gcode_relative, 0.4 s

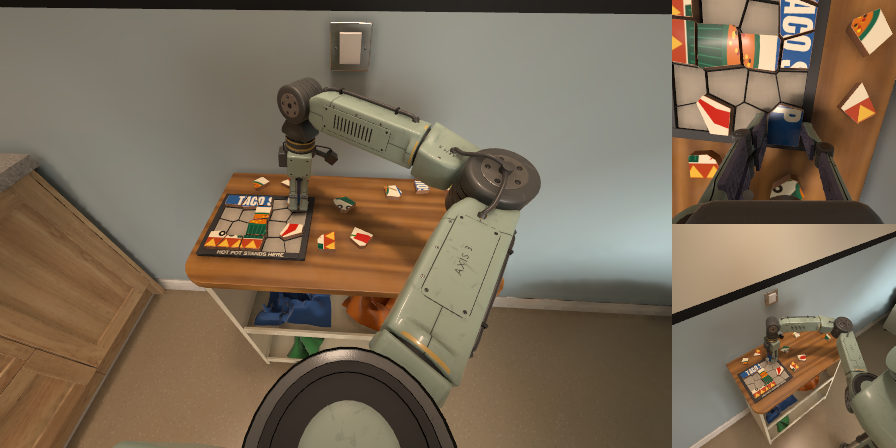R 712 162 896, -3 12 -99, 99 17 -1, 43. Base. Camera 234 9 1342, 66 8 -75, 12 -99 0

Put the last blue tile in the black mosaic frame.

G91 G1 X0.5 Y-0.4 Z-10.1 A0.0 B0.0 C0.0 S39.0
